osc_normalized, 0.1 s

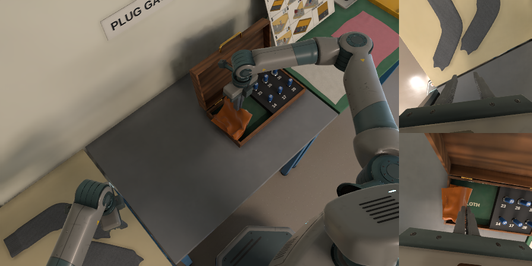R 587 -291 110, -1 0 -100, -3 -100 0, 3. L 543 304 157, -1 0 -100, 93 -37 -1, 50. Base. Camera 200 233 1176, 34 -28 -90, -68 -73 -3

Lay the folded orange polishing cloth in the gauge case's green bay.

[-0.007, -0.074, -0.077, 0.000, 0.000, 0.000, 0.92, 0.000, -0.002, 0.001, 0.000, 0.000, 0.000, 0.21, 0.000, 0.000, 0.000]
